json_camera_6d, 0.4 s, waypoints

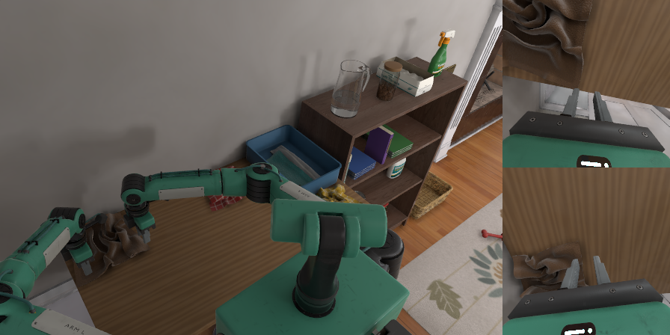R -346 218 1319, -4 75 66, 63 54 -56, 28. L -497 296 1228, -4 75 67, 62 54 -57, 28. Base. Camera 1158, 4 -75 -66
{"right": {"position": [-0.346, 0.218, 1.319], "rotation": [0.778, -0.391, 0.492, 0.627, 0.537, -0.564], "gripper": 0.028}, "left": {"position": [-0.497, 0.296, 1.228], "rotation": [0.783, -0.393, 0.482, 0.621, 0.538, -0.570], "gripper": 0.028}, "base": [0.000, 0.000, 0.000]}

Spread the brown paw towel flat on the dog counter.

{"right": {"position": [-0.363, 0.257, 1.377], "rotation": [0.777, -0.390, 0.493, 0.625, 0.568, -0.536], "gripper": 0.028}, "left": {"position": [-0.526, 0.340, 1.278], "rotation": [0.783, -0.391, 0.484, 0.619, 0.567, -0.544], "gripper": 0.028}, "base": [0.000, 0.000, 0.000]}
